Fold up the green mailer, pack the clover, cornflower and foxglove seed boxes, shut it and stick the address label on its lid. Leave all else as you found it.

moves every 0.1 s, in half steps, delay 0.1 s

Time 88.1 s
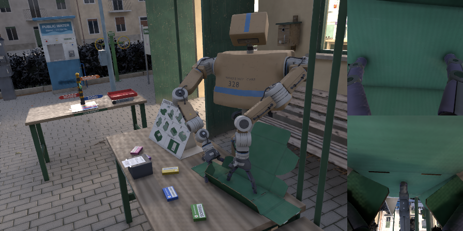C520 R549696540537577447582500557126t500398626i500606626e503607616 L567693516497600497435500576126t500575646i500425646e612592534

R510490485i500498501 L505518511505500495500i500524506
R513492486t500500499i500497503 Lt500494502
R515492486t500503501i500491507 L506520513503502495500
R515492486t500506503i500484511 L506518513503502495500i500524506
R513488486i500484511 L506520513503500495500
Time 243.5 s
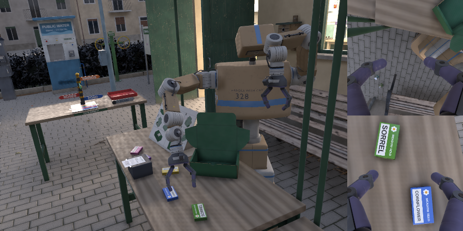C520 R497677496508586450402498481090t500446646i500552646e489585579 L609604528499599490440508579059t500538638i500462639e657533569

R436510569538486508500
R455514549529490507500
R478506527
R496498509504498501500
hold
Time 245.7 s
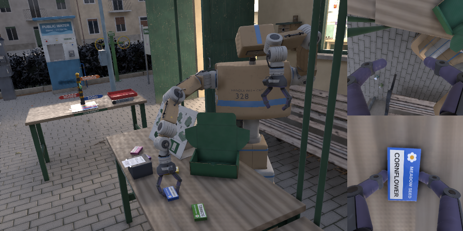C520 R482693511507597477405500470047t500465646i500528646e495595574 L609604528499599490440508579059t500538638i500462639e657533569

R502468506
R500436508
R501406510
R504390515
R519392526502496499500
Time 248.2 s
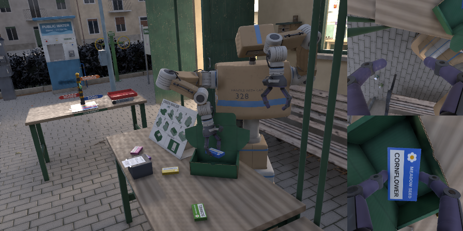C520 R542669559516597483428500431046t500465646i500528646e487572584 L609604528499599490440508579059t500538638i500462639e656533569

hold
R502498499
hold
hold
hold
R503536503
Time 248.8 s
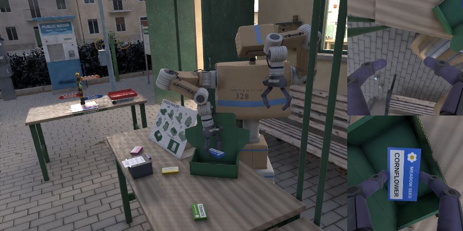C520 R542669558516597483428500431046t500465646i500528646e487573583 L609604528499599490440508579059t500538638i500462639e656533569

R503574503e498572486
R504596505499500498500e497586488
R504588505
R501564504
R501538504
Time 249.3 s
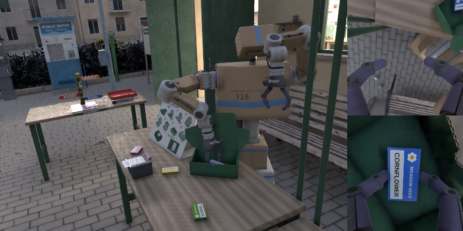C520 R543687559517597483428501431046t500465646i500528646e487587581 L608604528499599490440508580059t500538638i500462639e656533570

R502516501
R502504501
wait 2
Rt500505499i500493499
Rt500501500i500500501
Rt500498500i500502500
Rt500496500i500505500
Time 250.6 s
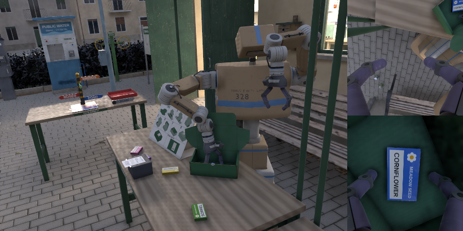C520 R543693559517597482428500431097t500441646i500554646e488592581 L609604528499599490440508579059t500538638i500462639e656533570

Ri500503500
Rt500505501i500491502
Rt500503500i500488502
R502482501t500503500i500491501
R502456499t500498500i500497501
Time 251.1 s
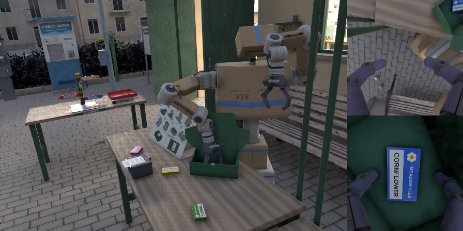C520 R543692559517597483428500431094t500446646i500557646e487592581 L609604528499599490440508579059t500538638i500462639e656533570

R501428498t500502501i500492501
R500408494t500507501i500486501
R499400490t500499500i500498500
R499394488t500499499i500504499e498424517
R498420492t500497499e502440514
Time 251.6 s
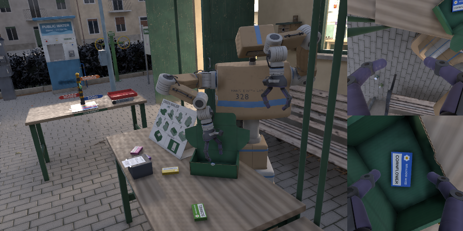C520 R542674557517597482428500431080t500449647i500546647e486579583 L609604528499599490440508579059t500538638i500462639e656533570

R499460496
R502488499i500502500
hold
hold
R474492497503536503500t500490500i500510500
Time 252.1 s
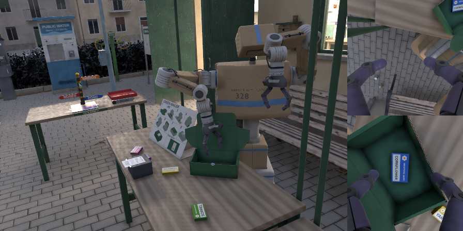C520 R542664556517597482428500431090t500447646i500553646e486571586 L609604528499599490440508579059t500538638i500462639e656533569

R445486490507572504500t500480500i500519500
R430484488509586504500t500483500
R430486488511588503500t500489500
R432486487511588503500t500496500e498484509
R432486485511590503500t500499500
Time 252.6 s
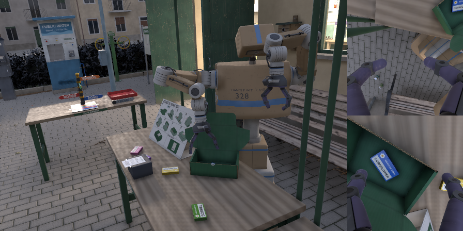C520 R528662553505598483402502480126t500427646i500572646e483569589 L609604528499599490440508579059t500538638i500462639e656533569

R432488485511588501500t500502500
R430490486510588497500t500502500
R428490486507590496500
R430492488507588496500
R430494488507588494500
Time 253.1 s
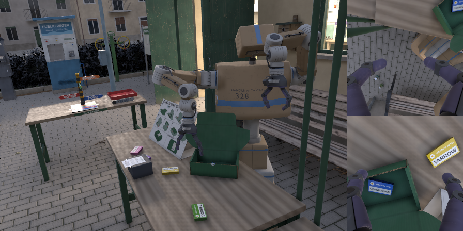C520 R507659549496600494424501565126t500428646i500572646e481569592 L609604528499599490440508579059t500538638i500462639e656533569

R430496488506586492500
R428496486504588493500e495510504
R430498486502588493500e495510504
R430500488500586492500e495512504
R429502490499586490500
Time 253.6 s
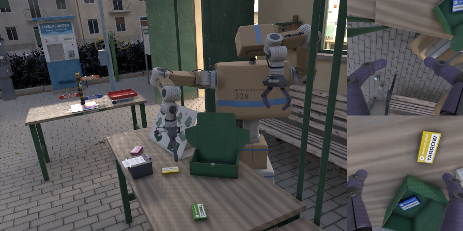C520 R488660545503600500495500600126t500428646i500572646e479572595 L609604528499599490440508579059t500538638i500462639e657533569

R428502488497586490500
R430502488496586493500
R431504490494588493500
R437504490494582493500
R462502496495552497500
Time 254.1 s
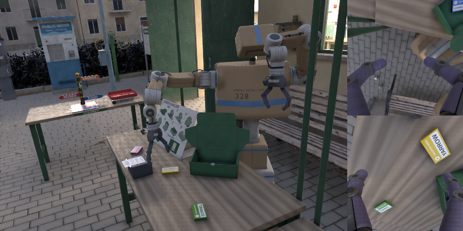C520 R471661542509599493562500578126t500428646i500572646e476577597 L609604528499599490440508579059t500538638i500462639e657533569

R487498499
R501496502
hold
B499499499
R503496503500500500500 B494495491
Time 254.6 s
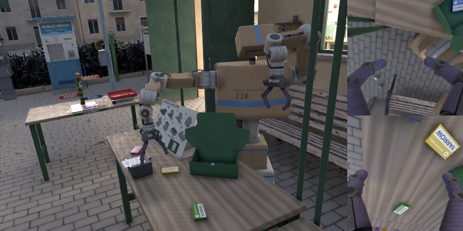C520 R465662541508599489579500562126t500428646i500572646e475578598 L609604528499599490440508579059t500538638i500462639e657533569

R503496503 B483489477
B472482462
B464476451
B460473445
B461474447
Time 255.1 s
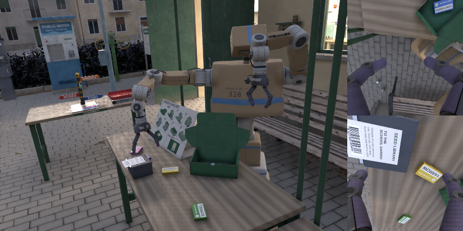C520 R452661567507599489584500554126t500428646i500572646e468578624 L594604540498599490448508585059t500538638i500462639e646532576

B466478454
B477485469
B489492484
hold
hold
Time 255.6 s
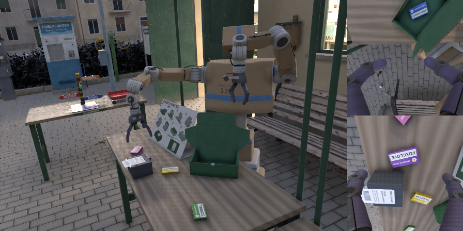C520 R438661605506599487591500542126t500428646i500572646e462578658 L575604559497599490460508591059t500538638i500462639e631533587

hold
hold
hold
hold
hold
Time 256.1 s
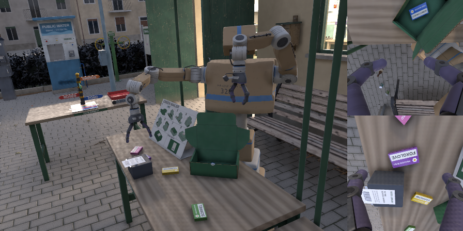C520 R438662605506599488591500542126t500428646i500572646e461578658 L574604559497599490460508591059t500538638i500462639e631533588

R507520481500470500500
R510546468500446500500
R511576470500454500500
R509586487499480502500
R506560498
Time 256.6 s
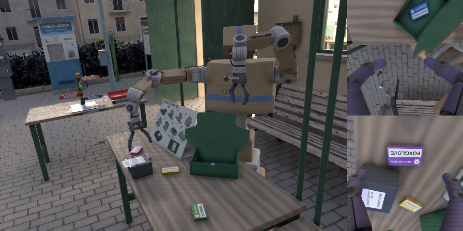C520 R439674599510599490576499565126t500428646i500572646e464583648 L574604559497599490460508591059t500538638i500462639e631533587

L504496505
hold
hold
hold
hold
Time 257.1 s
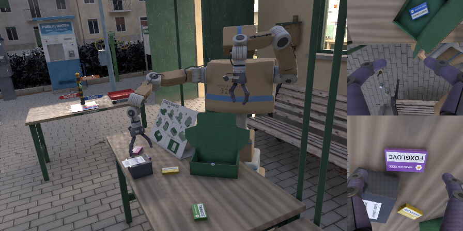C520 R439679599509599490576500566126t500428646i500572646e464587648 L574604559497599490460508591059t500538638i500462639e631532588

R504496505
hold
hold
hold
R505522503t500505500i500494500
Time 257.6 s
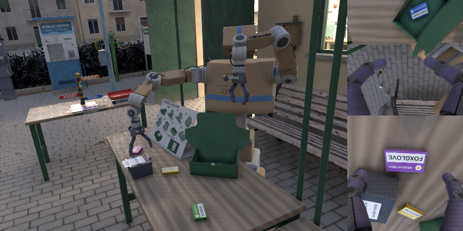C520 R439679600509599489576500565126t500428646i500572646e464587648 L574604559497599490460508591059t500538638i500462639e631533588

R504548501t500512500i500488500
R504556501i500488500
R504544501t500509500i500489500
R504532501t500506500i500488500
R505522503t500505500i500488500
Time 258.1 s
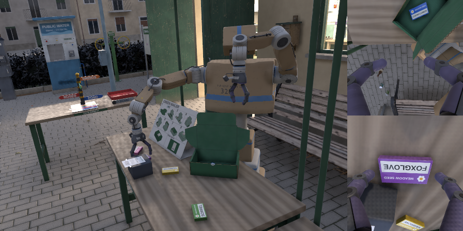C520 R440690599509599490576500565103t500440646i500559647e466594645 L574604559497599490460508591059t500538638i500462639e631533588

R505512503t500505500i500488500
Rt500506500i500495500
Rt500499500i500498500
R504496501500500500500t500500501i500492500
Rt500504501i500486500
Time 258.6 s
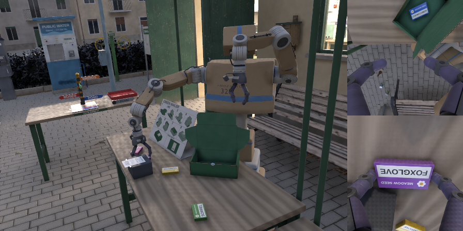C520 R440693599509599490576500565088t500445646i500549646e466596644 L574604559497599490460508591059t500538638i500462639e631533588

Rt500508501i500484500
Rt500509500i500487499
Rt500514500i500483499
hold
Rt500513500
Rt500512500
hold
R503492503
R501470504
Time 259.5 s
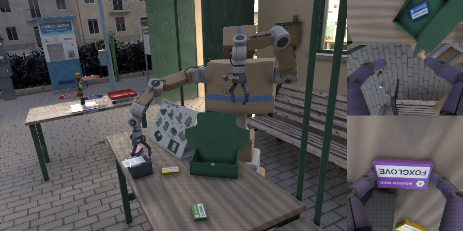C520 R440693599509599490576500565084t500446646i500546647e467596644 L574604559497599490460508591059t500538638i500462639e631533588

R501442504
R501414504
R504394505
R511390503500496500500
R524398496500492500500
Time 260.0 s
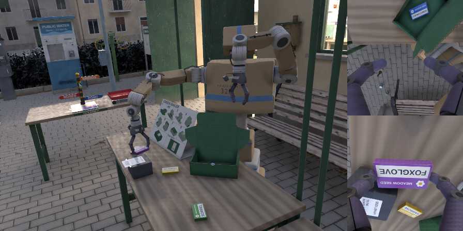C520 R439675600508599489575501566084t500446646i500546647e464586649 L574604559497599490460508591059t500538638i500462639e631533588

R555424481502480499500
R584458465502468499500
R599482459502460499500e516478469
R602492456499460498500
R602496458499462498500
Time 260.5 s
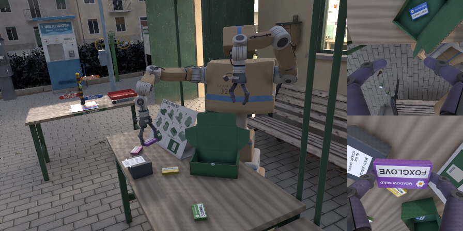C520 R454662593510599492560501580084t500446646i500546647e465576648 L574604559497599490460508591059t500538638i500462639e631533588

R602496458499460498500
R602496458502460499500
R600496456500460500500
R604498455499460498500
R602496456499460498500
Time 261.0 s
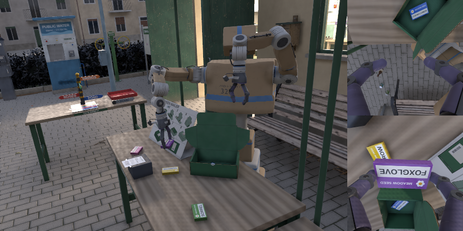C520 R483662581513599497524500597084t500446646i500546647e472574636 L574604559497599490460508591059t500538638i500462639e631533588

R600496456500462500500
R600496456500462500500
R600496456499460498500
R600496456498460499500
R602498458498460501500
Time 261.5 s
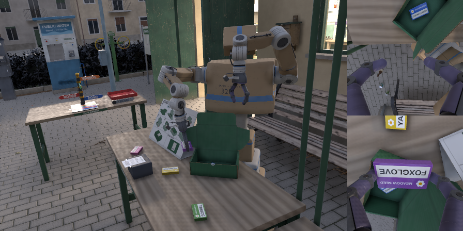C520 R509661569514599502488500599084t500446646i500546647e488574620 L574604559497599490460508591059t500538638i500462639e630533588

R601498458500462500500
R601500460500462500500
R603506466498464501500
R595528491498474501500
R578544514498486501500
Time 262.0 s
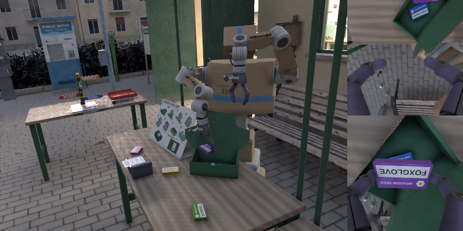C520 R535663558512599506455500590084t500446646i500546647e513575607 L575604559497599490460508591059t500538638i500462639e630533588

R546534518499494498500
R515510510
hold
hold
hold
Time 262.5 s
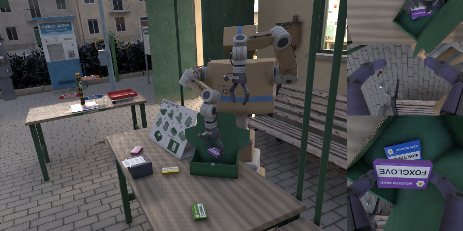C520 R543669561513599507452500588084t500446646i500546647e518579605 L575604559497599490460508591059t500538638i500462639e630533588

hold
hold
R499498504
hold
R499498504
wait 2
R500532500
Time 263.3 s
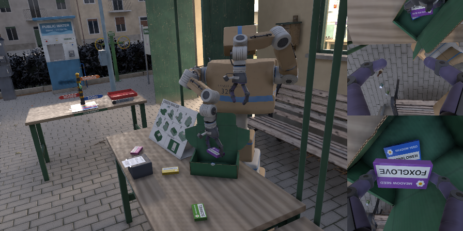C520 R543669561513599507452500588084t500446646i500546647e517579605 L575604559497599490460508591059t500538638i500462639e630533588

R499566498
R499580498
R499570498
R500552500
R501532502
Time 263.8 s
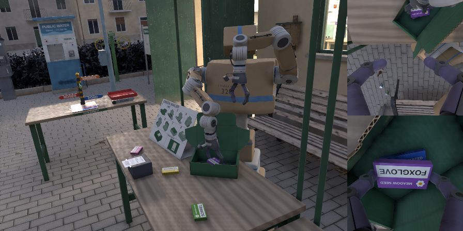C520 R543686560513599507452500588084t500446646i500546647e521590604 L575604559497599490460508591059t500538638i500462639e630533588

R499512502
hold
R501498504498500501500
hold
hold
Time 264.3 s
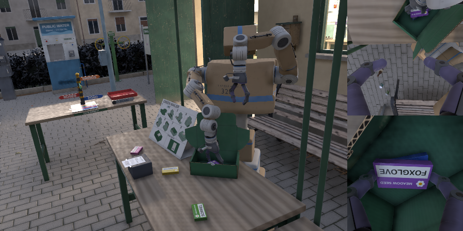C520 R543689560512599507452500588084t500446646i500546647e523594604 L575604559497599490460508591059t500538638i500462639e630533588

Rt500509500i500486499
Rt500503500i500495500
R501496502t500499500i500501500
Rt500497500i500503500
Rt500495500i500505500
Rt500484499i500519500
Rt500485500i500524499
Rt500491500i500518499
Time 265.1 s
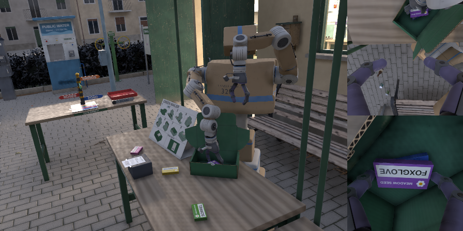C520 R543689559512599506452500588099t500438646i500554647e523594604 L575604559497599490460508591059t500538638i500462639e630533588

Rt500496500
Rt500498500i500502500
Rt500499500
hold
Rt500501500
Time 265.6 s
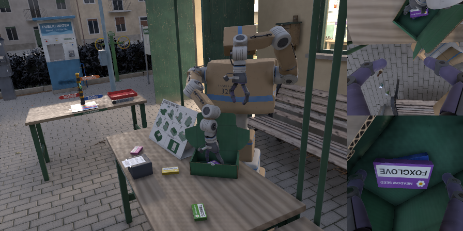C520 R543689559512599506452500588126t500427646i500572646e523594604 L575604559497599490460508591059t500538638i500462639e630533588

hold
R501494504
R501478504
R501458504
R498436501
R496420495
R495406489
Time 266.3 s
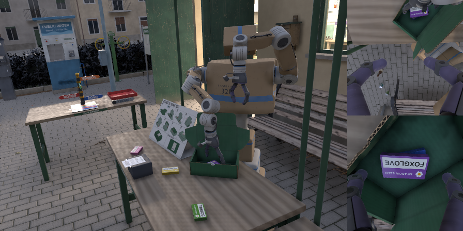C520 R542679559512599506452501588126t500427646i500572646e521588604 L575604559497599490460508591059t500538638i500462639e630533588

R488404487
R453434496
R413464509
R390484515
R384486517
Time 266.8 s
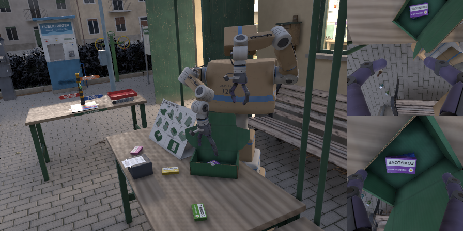C520 R530663557512599506452501588126t500427646i500572646e516576606 L575604559497599490460508591059t500538638i500462639e630533588

R390488524501502502500
R397490532501506504500
R404492551500512506500
R411496568500518508500
R417500576500522508500
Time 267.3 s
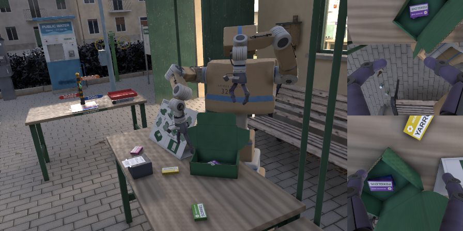C520 R504661563511599506456500590126t500427646i500572646e498572613 L575604559497599490460508591059t500538638i500462639e631533588

R418502578500522508500
R420502578498522509500
R420500578499522511500e441488566
R420500578501522510500
R423500575500522508500
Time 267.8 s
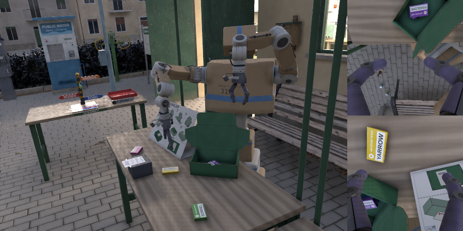C520 R481662583504600503474499597126t500427646i500572646e477569632 L574604559497599490460508591059t500538638i500462639e631533588

R420500578500522508500
R421500575500522508500e460516567
R421500575501522510500e465518568
R419502576501522510500
R419500576501522510500
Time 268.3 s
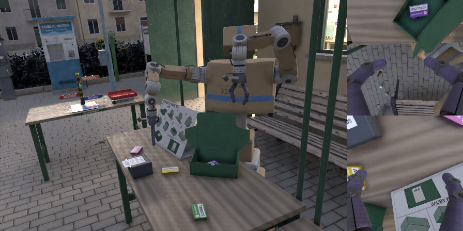C520 R457663604497600502496498600126t500427646i500572646e465571651 L574604559497599490460508591059t500538638i500462639e631533588

R420500578500522508500
R421500575498522509500
R421502575499520511500
R426512570499520511500
R432530564500518508500
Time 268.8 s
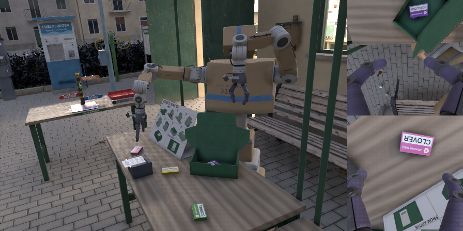C520 R437664622490600502514499599126t500427646i500572646e460575668 L574604559497599490460508591059t500538638i500462639e631533587

R454562544502512506500e492548510
R477584521501506504500e494558491
R494560508
hold
hold
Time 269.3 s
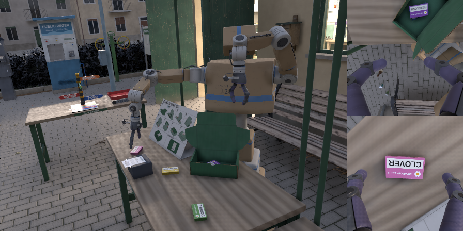C520 R426679632487599504524499597126t500427646i500572646e459585671 L574604559497599490460508591059t500538638i500462639e631533587

hold
hold
hold
R504496499
R506496498
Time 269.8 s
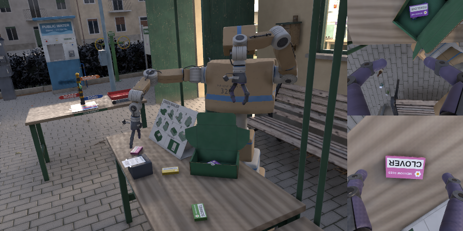C520 R426679632487599503524500597126t500427646i500572646e459585671 L574604559497599490460508591059t500538638i500462639e631533588

hold
hold
hold
R504522501t500512500i500488500
R505548503500502500500e502530483
R505554503t500511500i500489500e501536481
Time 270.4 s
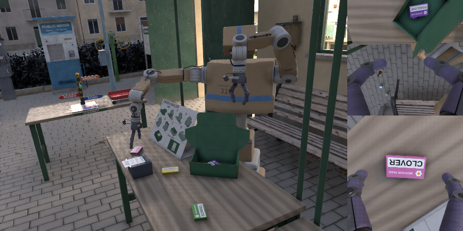C520 R427681631487599503524500597123t500430646i500570647e459586671 L574604559497599490460508591059t500538638i500462639e631533588

R505544503498502501500t500507500i500489500
R502532501t500505500i500488500
R502524501t500505500i500489500
R502512501t500505500i500489500
Rt500507500i500495500
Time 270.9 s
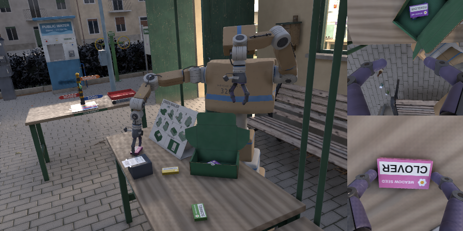C520 R427693631487599503525500597089t500444646i500550647e459592668 L574604559497599490460508591059t500538638i500462639e631533587

Rt500498500
Rt500502501i500490500
Rt500506501i500484500
Rt500509501
Rt500513500i500482499
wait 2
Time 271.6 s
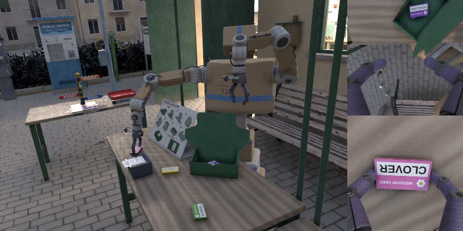C520 R427693632487599503525500597085t500445647i500546647e459592668 L574604559497599490460508591059t500538638i500462639e631533587

R504468501
R506436500
R508408500
R512394497
R522392484502492499500
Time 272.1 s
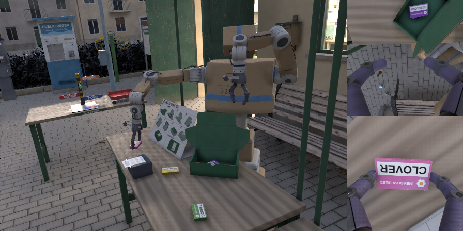C520 R427682631486599503525501597084t500446646i500547647e459588672 L574604559497599490460508591059t500538638i500462639e631533587

R539404469502482499500
R560440446502468499500e504472470
R574470430502460499500e507470450
R580486422500456500500e510472439
R584490419500454500500
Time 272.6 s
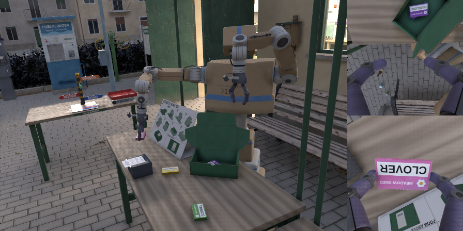C520 R438664621486599501505500600084t500446646i500546647e459579669 L574604559497599490460508591059t500538638i500462639e631533588

R583494424500454500500
R583494424499454498500
R581494424499454498500
R580492422500454500500
R582492422500454500500
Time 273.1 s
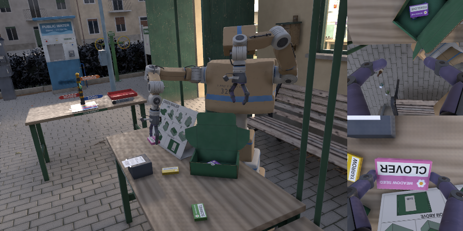C520 R460663599487599495463500593084t500446646i500547647e464575652 L574604559497599490460508591059t500538638i500462639e631533588

R584492419499454498500
R582492422498454499500
R582492422498454499500e551490428
R580492422500454500500
R582492420500454500500
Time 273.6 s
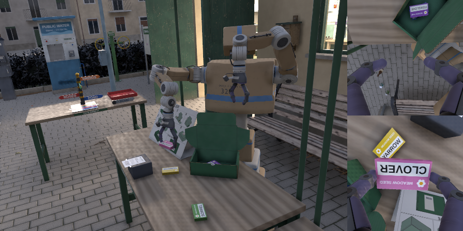C520 R483661576491599490426500567084t500446646i500547647e474573633 L574604559497599490460508591059t500538638i500462639e631533588

R582494422498454501500
R583492425498456501500
R590494434498460501500
R597496445498468501500
R604498463498482501500
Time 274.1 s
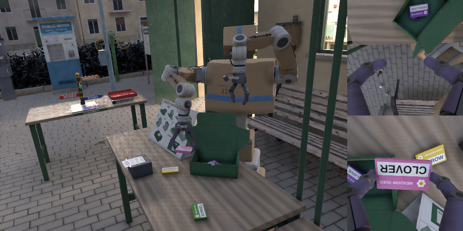C520 R505661557495599487406500533084t500446646i500547647e493573616 L574604559497599490460508591059t500538638i500462639e630533588

R613500480499492498500
R614504492
R610510501
R600530516
R586546528
